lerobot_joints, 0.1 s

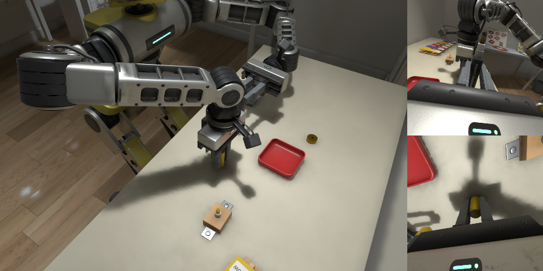R joints 128 37 -125 103 -63 76 -125, 437 -179 24, 0 -1 -100, -4 -100 1, 20. L joints 80 41 -82 105 -13 31 -84, 412 -57 122, -8 -100 0, -100 8 0, 21. Torso joints 249. Base. Camera 667 -557 570, -41 55 -73, 81 59 -1
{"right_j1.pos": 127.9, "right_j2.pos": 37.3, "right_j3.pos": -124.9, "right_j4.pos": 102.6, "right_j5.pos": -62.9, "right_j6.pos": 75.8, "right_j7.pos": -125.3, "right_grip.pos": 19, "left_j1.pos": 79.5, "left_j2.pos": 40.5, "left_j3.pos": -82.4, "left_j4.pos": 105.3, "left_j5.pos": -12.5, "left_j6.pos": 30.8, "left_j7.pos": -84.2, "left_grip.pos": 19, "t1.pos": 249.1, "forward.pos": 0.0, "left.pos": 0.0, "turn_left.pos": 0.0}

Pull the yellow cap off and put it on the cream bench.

{"right_j1.pos": 127.9, "right_j2.pos": 37.4, "right_j3.pos": -124.9, "right_j4.pos": 102.6, "right_j5.pos": -62.9, "right_j6.pos": 75.9, "right_j7.pos": -125.3, "right_grip.pos": 31, "left_j1.pos": 79.5, "left_j2.pos": 40.5, "left_j3.pos": -82.4, "left_j4.pos": 105.3, "left_j5.pos": -12.5, "left_j6.pos": 30.8, "left_j7.pos": -84.2, "left_grip.pos": 1, "t1.pos": 249.2, "forward.pos": -0.3, "left.pos": 0.0, "turn_left.pos": 0.0}
